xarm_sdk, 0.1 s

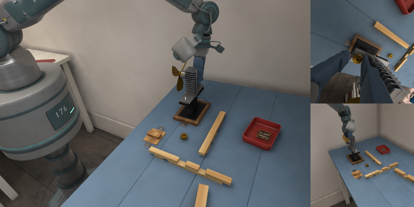R 664 205 926, -10 -22 -97, -10 -97 23, 34. Base. Camera 733 -509 1340, -28 77 -58, 96 25 -12
arm.set_servo_cartesian([664.4, 205.3, 926.1, 166.5, 4.1, -6.7])
arm.set_gripper_position(321)
base.move(0.0, 0.0, 0.0)

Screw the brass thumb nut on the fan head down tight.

arm.set_servo_cartesian([665.2, 206.3, 920.7, 166.5, 4.1, -0.7])
arm.set_gripper_position(85)
base.move(0.1, 0.0, 0.0)
